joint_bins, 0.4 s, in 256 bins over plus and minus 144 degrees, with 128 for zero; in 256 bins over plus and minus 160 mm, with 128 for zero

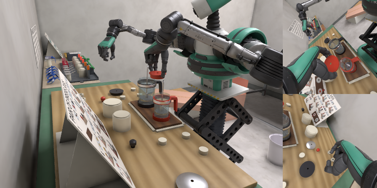R joints 89 74 -65 105 98 -70 -9, 512 -279 224, 0 0 -100, 77 64 0, 14, tips 17 26 106, 17 67 108, 6 43 74, -10 40 66, -22 39 60. L joints 94 59 -66 112 117 -80 -34, 414 121 253, 0 0 -100, 0 100 0, 63, tips 15 -9 124, 24 -86 126, 6 -87 125, -10 -43 56, -22 -42 51. Torso joints 232. Base. Camera 799 831 466, -38 -85 -36, -92 40 1

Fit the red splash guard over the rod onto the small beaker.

128 128 128 128 128 128 128 39 128 128 128 128 128 128 128 128 128 128 128 128 128 128 128 128 127 128 128 128 128 128 127 128 128 128 128 128 128 128 128 128 128 128 128 128 128 128 128 128 128 128
